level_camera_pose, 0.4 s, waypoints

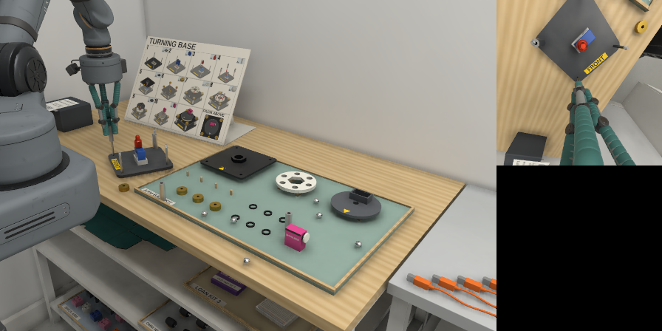R -372 430 1116, 1 100 0, 44 -1 -90, 12. Camera 1319, 0 43 90, 100 -1 0
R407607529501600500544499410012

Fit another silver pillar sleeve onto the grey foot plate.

R407618529501600500544500410000
